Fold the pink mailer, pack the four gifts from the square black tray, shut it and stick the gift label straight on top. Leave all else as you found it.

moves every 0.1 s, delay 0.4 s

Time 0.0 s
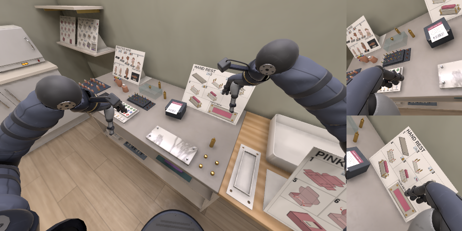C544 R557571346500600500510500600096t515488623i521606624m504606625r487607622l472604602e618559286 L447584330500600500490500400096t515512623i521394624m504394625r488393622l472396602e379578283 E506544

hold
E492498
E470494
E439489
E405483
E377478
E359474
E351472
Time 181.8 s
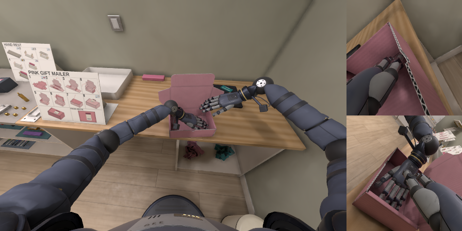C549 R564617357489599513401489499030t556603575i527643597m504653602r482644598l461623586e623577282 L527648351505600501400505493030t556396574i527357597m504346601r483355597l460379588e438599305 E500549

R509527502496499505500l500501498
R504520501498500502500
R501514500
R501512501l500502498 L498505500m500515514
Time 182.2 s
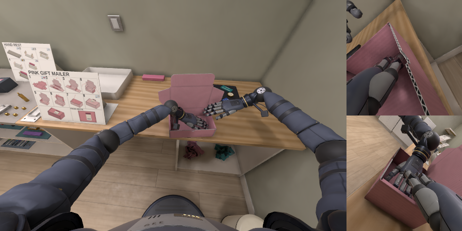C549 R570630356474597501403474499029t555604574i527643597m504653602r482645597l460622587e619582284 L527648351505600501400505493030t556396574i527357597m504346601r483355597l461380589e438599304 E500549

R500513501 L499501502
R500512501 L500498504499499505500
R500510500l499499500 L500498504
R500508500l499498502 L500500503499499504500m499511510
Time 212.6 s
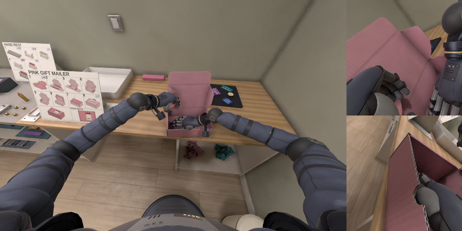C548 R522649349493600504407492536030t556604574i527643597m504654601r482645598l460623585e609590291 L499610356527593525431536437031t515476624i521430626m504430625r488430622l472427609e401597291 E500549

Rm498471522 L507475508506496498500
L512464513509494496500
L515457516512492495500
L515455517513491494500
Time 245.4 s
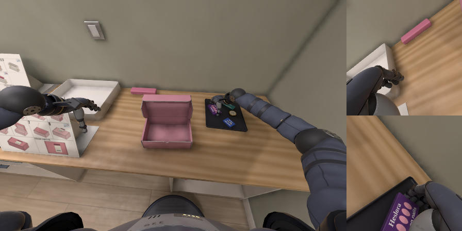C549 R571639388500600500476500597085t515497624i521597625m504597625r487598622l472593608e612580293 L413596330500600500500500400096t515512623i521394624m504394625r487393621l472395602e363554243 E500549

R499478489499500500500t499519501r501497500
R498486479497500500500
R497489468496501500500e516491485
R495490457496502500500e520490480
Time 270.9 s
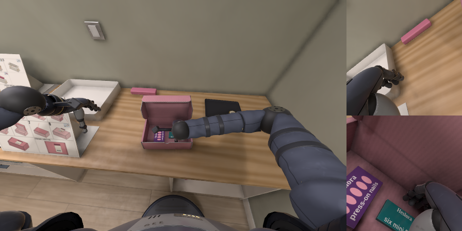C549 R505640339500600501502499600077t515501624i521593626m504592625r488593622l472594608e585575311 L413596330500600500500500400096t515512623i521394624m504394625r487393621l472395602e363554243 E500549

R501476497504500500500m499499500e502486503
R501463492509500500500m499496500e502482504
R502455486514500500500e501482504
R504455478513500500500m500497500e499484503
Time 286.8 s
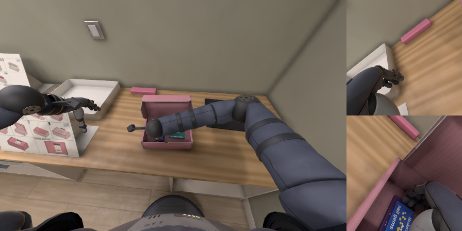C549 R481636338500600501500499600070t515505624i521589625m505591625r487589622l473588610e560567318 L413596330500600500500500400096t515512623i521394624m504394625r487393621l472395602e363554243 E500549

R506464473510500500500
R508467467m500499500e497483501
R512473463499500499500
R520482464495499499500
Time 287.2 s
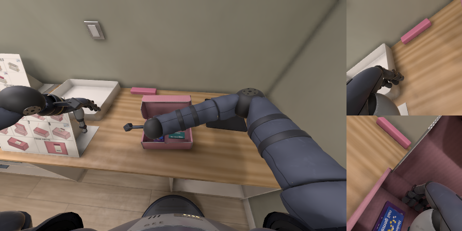C549 R482623335500599513500487599069t515505624i521588625m504589626r487589622l473587610e560560319 L413596330500600500500500400096t515512623i521394624m504394625r487393621l472395602e363554242 E500549

R539493475490497500500
R558500488486496500500e571498489
R569503499485495500500e589495477
R571503506485494501500e595494462
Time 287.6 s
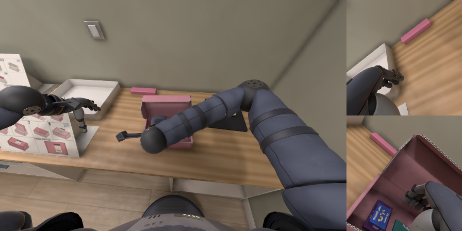C549 R486610321500598518500482598069t515505624i521588625m504589626r487589622l473587610e561555319 L413596330500600500500500400096t515512623i521394624m504394625r487393621l472395602e363554243 E500549

R569503510486494500500e590494451
R567502512488495500500e579494443
R567502516490496500500e566496439
R566502521493498500500e551497441 Le500500500
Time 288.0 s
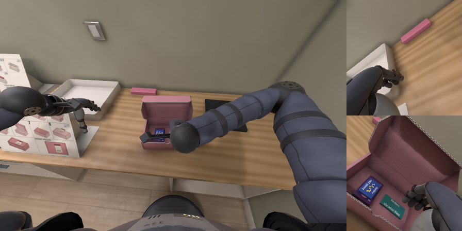C549 R510610316499600499493500600069t515505624i521588625m504588626r487589622l473587610e596554309 L413597330500600500500500400096t515512623i521394624m504394625r487393621l472395602e363554242 E500549

R563500529497500500500e535498450
R558497535501502500500e523499461
R553495541503504499500e514499474
R548495545504505499500e507499486
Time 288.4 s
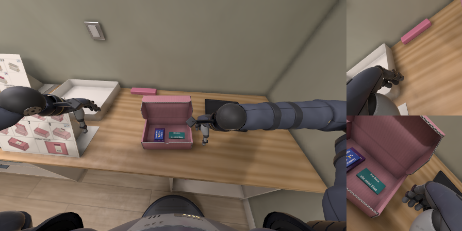C549 R540612322499598483487517598069t515505624i521588625m504588626r487589622l473587610e625552285 L413597330500600500500500400096t515512623i521394624m504394625r487393621l472395602e363554242 E500549

R543494548505506499500e502499496
R539493548506506499500e499499502
R535493546506506498500e496499508
R531494543505507498500
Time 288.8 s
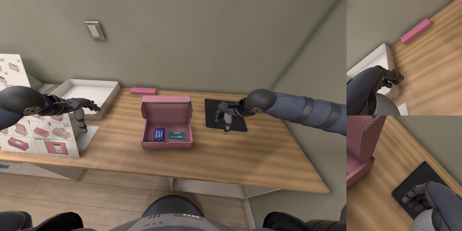C549 R564610338498599484490516598069t515505624i521588625m504588626r487589622l473587610e632551273 L413596330500600500500500400096t515512623i521394624m504394625r487393621l472395602e363554243 E500549

R527496537505506499500
R524500532504505499500
R522510526504504499500
R520521522503503499500
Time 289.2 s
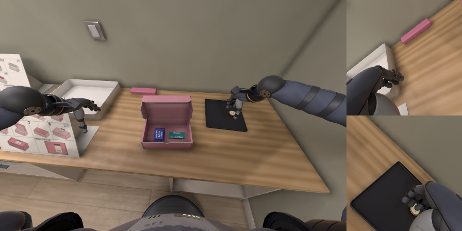C549 R580607358499600491499509600069t515505624i521588625m504588626r487589622l473587610e631551275 L413597330500600500500500400096t515512623i521394624m504394625r487393621l472395602e363554242 E500549

R519531518503503499500
R516536516503503500500
R513536514503503500500e495510507
R510529511
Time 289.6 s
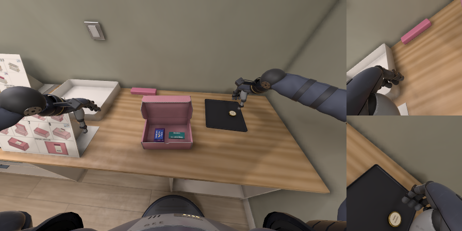C549 R591610371499600496506504600069t515505624i521588625m504588626r487589622l473587610e629553279 L413597330500600500500500400096t515512623i521394624m504394625r487393621l472395602e363554242 E500549

R505516506501501499500
R502505501
hold
hold
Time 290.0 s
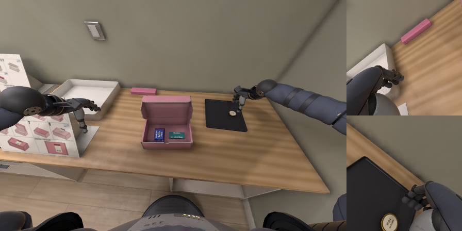C549 R597624378499600499510501599069t515505624i521588625m504588626r487589622l473587610e626558282 L413597330500600500500500400096t515512623i521394624m504394625r487393621l472395602e363554242 E500549

hold
hold
hold
hold
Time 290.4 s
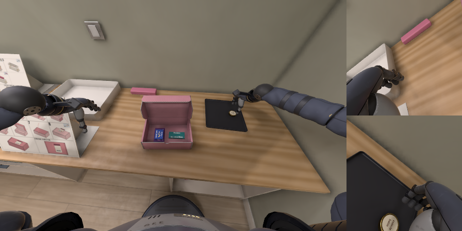C549 R598626379500600500511500599069t515505624i521588625m504588626r487589622l473587610e626558282 L413596330500600500500500400096t515512623i521394624m504394625r487393621l472395602e363554243 E500549

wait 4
R500512501t500503500i500497500m500498499r500498500l499501499
R500524501t500504500m500499499r500497500
R500528500t500510500i500494500m500497500
R501523500t500503500i500498500m500499500
R500518500t500499500i500501500
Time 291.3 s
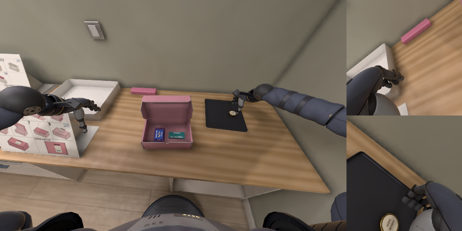C549 R598628379500600500511500599068t515505624i521588625m504588625r487588622l473587610e626559283 L413597330500600500500500400096t515512623i521394624m504394625r487393621l472395602e363554243 E500549

R499513500i500502500
R500507500
hold
hold
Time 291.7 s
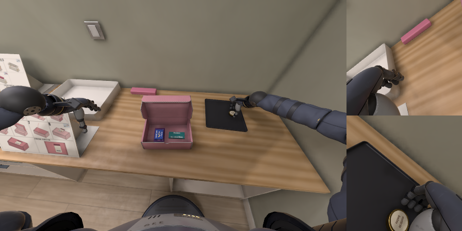C549 R598638379500600500511500599059t515511624i521584625m504586625r487586622l473585610e624563284 L413597330500600500500500400096t515512623i521394624m504394625r487393621l472395602e363554242 E500549

Rm500500501
hold
Rt500499500
Rm501500501
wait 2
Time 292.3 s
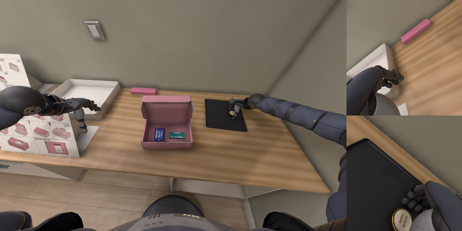C549 R598639380500600500511500599062t515509624i521585625m504585625r487586622l473585610e624564285 L413597330500600500500500400096t515512623i521394624m504394625r487393621l472395602e363554243 E500549

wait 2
Rt500506500i500494500m500495500r500495500l499501499
Rl499501499
Rr500495500l499502499
Rt500504500i500495500m500495500r500495500l499503498
Rt500504500i500495500m500495500r500495500l499504498
Rt500504500i500495500m500495500r500495500
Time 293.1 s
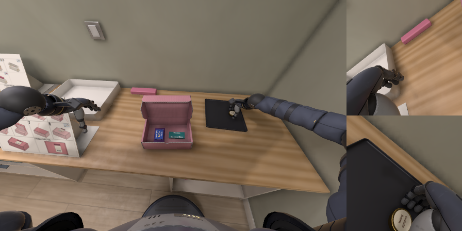C549 R598639380500600501511499599055t515512624i521581625m504583625r487582622l473583611e624564285 L413597330500600500500500400096t515512623i521394624m504394625r487393621l472395602e363554243 E500549

Rt500504500i500496500m500495500r500494500l499508498
Rt500504500i500496500m500495500r500494500
Rt500505500i500496500m500495500r500494500
Rt500501500i500501500m500495500r500494500
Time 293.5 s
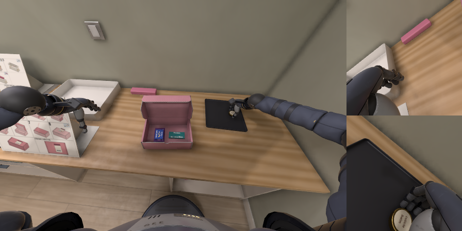C549 R598639380500600500511500599047t515515624i521575625m504578625r487576622l473582611e624564285 L413597330500600500500500400096t515512623i521394624m504394625r487393621l472395602e363554243 E500549

Rm500495500r500494500
Rt500503500i500499500m499500500r500498500
R500503499t501510498i500495499m500499499
Rt501517497i500491499m500498499
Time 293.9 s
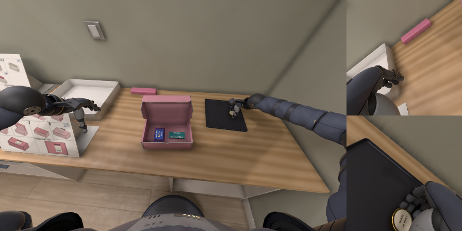C549 R598639380500600500511500599042t515516625i521573625m504573625r487569622l472590609e624564285 L413597330500600500500500400096t515512623i521394624m504394625r487393621l472395602e363554243 E500549

Rt502519497i500491499m500496499
Ri500491498m500494498
Ri500490498
Rt501516497
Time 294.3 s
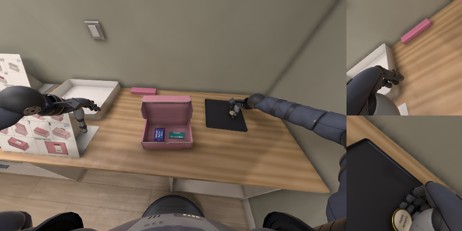C549 R598639380500600500511500599040t515518624i521572625m504573625r487567622l472590609e624564285 L413597330500600500500500400096t515512623i521394624m504394625r487393621l472395602e363554243 E500549

Rm500494499
hold
R500498499
R500487499
R501472500t501514498i499492499e505487495
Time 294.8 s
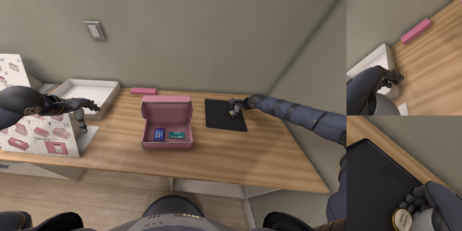C549 R598639380500600500511500599039t515519624i521572625m504573625r487567622l472590609e624564285 L413597330500600500500500400096t515512623i521394624m504394625r487393621l472395602e363554243 E500549

R500458500t500511499i499493499m501495499e506483494
R497456499e505483495
R492465496t500511498e504485496
R482474492499499500500e502489498
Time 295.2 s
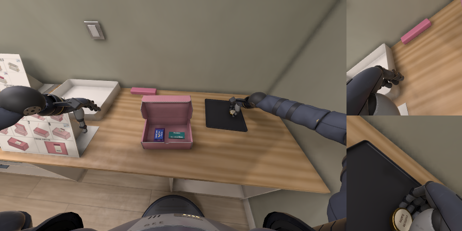C549 R598636379500600500511500599039t515519624i521572625m504573625r487567622l472590609e624563284 L413597330500600500500500400096t515512623i521394624m504394625r487393621l472395602e363554242 E500549

R468478486497497501500
R455478481497496501500
R445480477497496501500t501513497i500492498
R441483474496495500500t501515497i500491498m500494498
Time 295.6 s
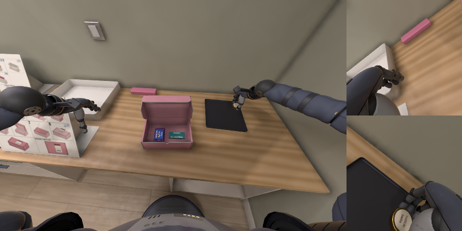C549 R594618377500600500510500599039t515518624i521572626m504573626r487567622l472590609e627555282 L413596330500600500500500400096t515512623i521394624m504394625r487393621l472395602e363554242 E500549

R439486474495495500500t501517497i499490498e488490516
R441489475495495501500
R444491476495494501500
R453494475496494501500
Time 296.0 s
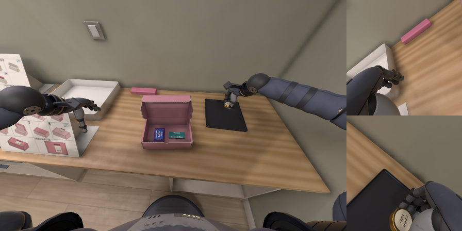C549 R573610368499600495504505600039t515519624i521572625m504573626r487567622l472590609e625553284 L413596330500600500500500400096t515512623i521394624m504394625r487393621l472395602e363554243 E500549

R466498474496495501500
R482503466496496501500
R497508451496495501500e514501484
R505511441496495501500t501515497i500491498e521502475
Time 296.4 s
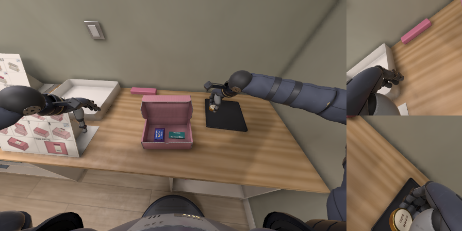C549 R551606358499599490497510599039t515519624i521572625m504573625r487567622l472590609e620550291 L413596330500600500500500400096t515512623i521394624m504394625r487393621l472395602e363554242 E500549

R504511439496496501500t501516497i500490498e520504475
R491509448499498501500e509505489
R469504464504501500500e488503517
R449499477510504499500e462503545 Le500501501
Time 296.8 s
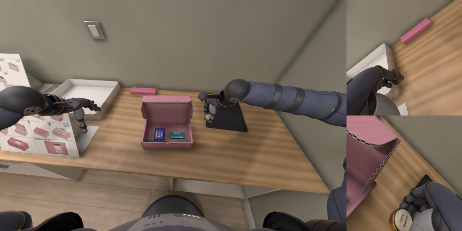C549 R545609337499599484489516598039t515519624i521572625m504573625r487567622l472590609e623551287 L413597330500600500500500400096t515512623i521394624m504394625r487393621l472395602e363554242 E500549

R437498484516506499500e437506562 Le499500500
R436498489519507499500e420510562
R441497497519507500500e416511550
R453502510515506500500e434510532
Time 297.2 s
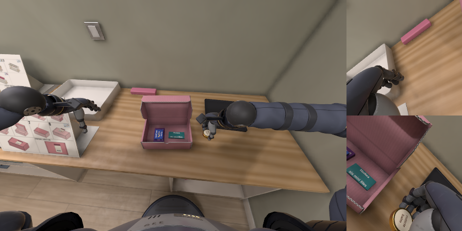C549 R534611321499600490490510599039t515519624i521572625m504573625r487567622l472590609e618553293 L413596330500600500500500400096t515512623i521394624m504394625r487393621l472395602e362554243 E500549

R472514527509503500500e467510513
R488524536t501514497i499492498e492510502
R496529534499499501500t501515497i499491498e503510498
R498531526495499501500t501516497i499490498
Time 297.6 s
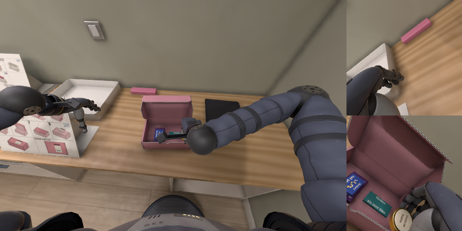C549 R510610321500599516500484599039t515519624i521572625m504573625r487567622l472590609e586557314 L413596330500600500500500400096t515512623i521394624m504394625r487393621l472395602e363554243 E500549

R499532519490500500500
R500530513489500500500
R501527508491500501500
R501524505494500501500e500509498
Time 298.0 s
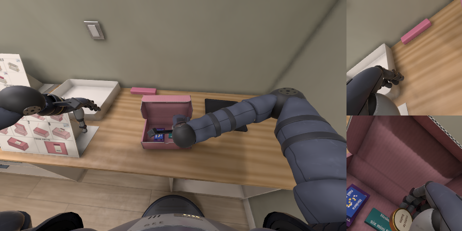C549 R505622334500599516500484599039t515519624i521572625m504572625r487567622l472590609e583561314 L413596330500600500500500400096t515512623i521394624m504394625r487393621l472395602e363554242 E500549

R501521503496500500500e499507499
R500515501497500500500t501515497i500491498e498504500
R500507500t500511499i500493499m501495499e499502500
Rt501512498e500500500
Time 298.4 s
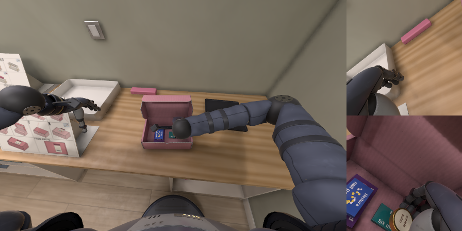C549 R505634338500600503500497600039t515519624i521572625m504572625r487567622l472590609e584567313 L413596330500600500500500400096t515512623i521394624m504394625r487393621l472395602e363554242 E500549

Rt501514498i499492499
R500502500t501516497i499491498m500494498
Rt501517497
hold
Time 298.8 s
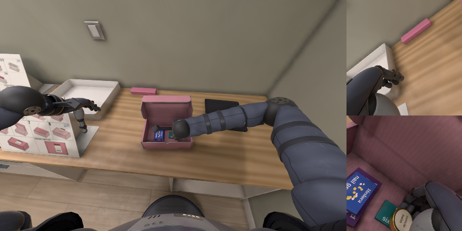C549 R505638338500600500501500600039t514518624i521572625m504572625r487567622l472590609e584568314 L413597330500600500500500400096t515512623i521394624m504394625r487393621l472395602e363554243 E500549

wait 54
Rt502515497i500492498m501496499 L504502500500501500500t500493502i500505502m500502500r500504500l500502501
Rt501506499i500497499m500498499 L509503500501501500500t500485502i500515502m500511500r500512500l500508504
Rt500499500i500501500m500501500 L512505500501502500500t500485501i500515501m500512500r500513500l500509504
R500501500t500498500i500502500m500502500r500502500l500502499 L514506500501502500500t500489500i500511500m500511500r500513500l500506503
R500498500t500497500i500503500m500503500r500504500l500503499 L515506499501502500500t500492499i500508499m500512500r500513500l500505503
R500493499501499500500t500496500i500504500m500504500r500505500l500505498 L516506499501503500500t500489500i500511500m500512500r500513500l500511503
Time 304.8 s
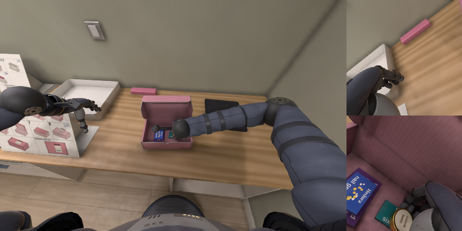C549 R505638338500600500500500600039t514518624i521572625m504572625r487567622l472590609e584568314 L415597330500600501499501400092t515506625i521400626m504397625r487398621l472398603e363555243 E500549

R500481498504499500500t500495500i500507500m500506500r500512500l500506498 L516506499501503500500t500487500i500511500m500512500r500512500l500519503
R501470495506500500500t501497500m500505500r500512500l500502499 L517506499502503500500t500488500i500512500m500512500r500512500l500512501
R502462489511500500500t501499500m500504500l500499500 L517506499502503500500t500491500i500512500m500512500r500512500l500506499
R503460482515500500500l500496501e498485502 L517507499501503499500t500491500i500513500m500512500r500512500l500507499
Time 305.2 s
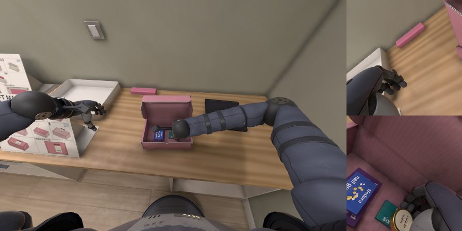C549 R505637338500600500500500600046t514515624i521575625m504576625r487571622l472592608e584567313 L421600330500600502496502400062t515492624i521415625m504414626r487416621l472408608e363558247 E500549

R506463471511500500500l500495502e499485502 L517507499501503499500t500491500i500513500m500512500r500512500l500510500
R509467464l500495502e501486501 L516506499501502500500t500490500m500513500r500510500l500511500
R511471464499500499500r500500499l500494501e504487501 L514505499501502500500t500489500i500507500m500506500r500505500l500512500
R511472469496500499500l500497500e504485500 L513505500502502500500t500496500m500506500r500503500l500506500
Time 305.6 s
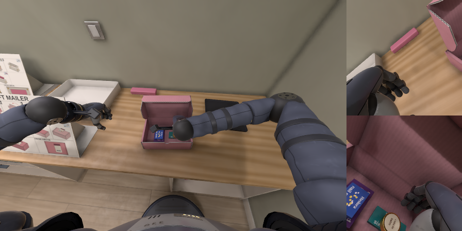C549 R506622334499599516500484599054t515512624i521581625m504581625r487582622l472592608e585562314 L429603330500600504491504400034t515478625i521431626m504428626r487431621l472423610e364562251 E500549

R510472480493500499500 L512505500501502500500t500495500l500506500
R508472491492500500500l500498500e512476495 L510503499501502500500t500495498i500504499m500504499
R505483497e507481496 L506503499t500497500i500501500m500501500r500501500
R501493499
